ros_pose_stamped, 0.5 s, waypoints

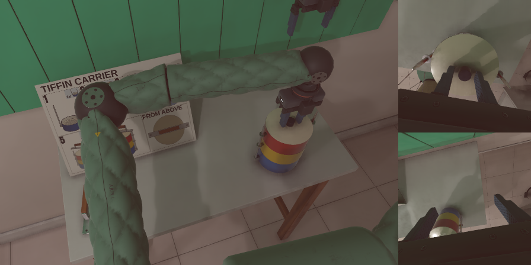R 731 -450 316, 0 0 -100, 0 -100 0, 110. L 509 -298 192, 1 0 -100, -6 -100 0, 40. Camera 67 155 918, 55 -21 -81, -35 -94 1
right_pose: {position: {x: 0.7310, y: -0.4501, z: 0.3160}, orientation: {x: -1.000, y: 0.000, z: 0.001, w: 0.001}}
right_gripper: {position: 0.1100}
left_pose: {position: {x: 0.5086, y: -0.2980, z: 0.1922}, orientation: {x: -0.999, y: 0.032, z: -0.003, w: 0.002}}
left_gripper: {position: 0.0397}

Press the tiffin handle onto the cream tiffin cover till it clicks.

right_pose: {position: {x: 0.7309, y: -0.4500, z: 0.3161}, orientation: {x: -1.000, y: 0.000, z: 0.001, w: 0.000}}
left_pose: {position: {x: 0.5096, y: -0.2874, z: 0.2290}, orientation: {x: -1.000, y: 0.024, z: -0.003, w: 0.003}}
left_gripper: {position: 0.0798}
